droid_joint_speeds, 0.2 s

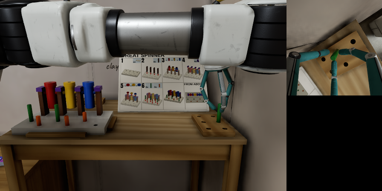R joints 106 102 -89 95 -101 93 51, 386 -656 76, 10 -18 -98, -49 85 -21, 27, tips 0 -21 199, 17 10 199, -17 10 200. Torso joints 280. Camera -298 -439 287, 97 9 -24, 9 -100 -1

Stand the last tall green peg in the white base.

[0.00, 0.00, 0.00, 0.00, 0.00, 0.00, 0.00, 0.92, 0.000, 0.055, 0.000, -0.038, -0.022, 0.003, 0.026, -0.011, 0.000, 0.000]
